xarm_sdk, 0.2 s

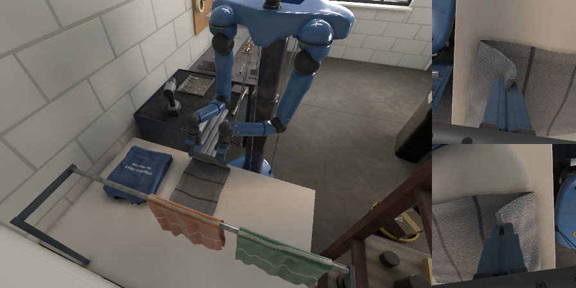R 434 -219 928, 23 4 -97, -96 -17 -23, 4. L 403 -34 928, 22 4 -97, 96 18 23, 5. Base. Camera 1059 342 1902, -57 -36 -74, -52 86 -2
right.set_servo_cartesian([434.1, -219.2, 928.1, -166.7, -0.1, -79.9])
right.set_gripper_position(36)
left.set_servo_cartesian([402.5, -34.1, 928.2, 166.8, 0.1, 100.3])
left.set_gripper_position(46)
base.move(0.0, 0.0, 0.0)

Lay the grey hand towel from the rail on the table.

right.set_servo_cartesian([450.2, -215.4, 920.6, -170.3, -0.1, -79.9])
right.set_gripper_position(0)
left.set_servo_cartesian([418.1, -30.4, 920.5, 170.2, 0.1, 100.4])
left.set_gripper_position(40)
base.move(0.1, 0.0, 0.0)
